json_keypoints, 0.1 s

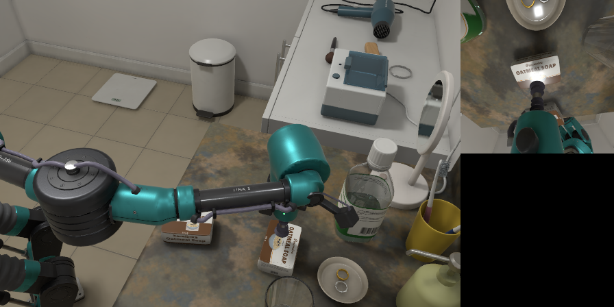R 520 -490 888, 0 0 -100, -71 -71 0, 40. Camera 260 -783 1450, 34 62 -71, 89 -46 1
{"arm": {"points": [519.7, -490.8, 1007.6, 540.9, -469.2, 887.6, 498.6, -511.7, 887.5]}}

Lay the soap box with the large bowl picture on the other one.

{"arm": {"points": [522.2, -492.2, 987.6, 543.6, -470.6, 867.7, 501.2, -513.2, 867.5]}}
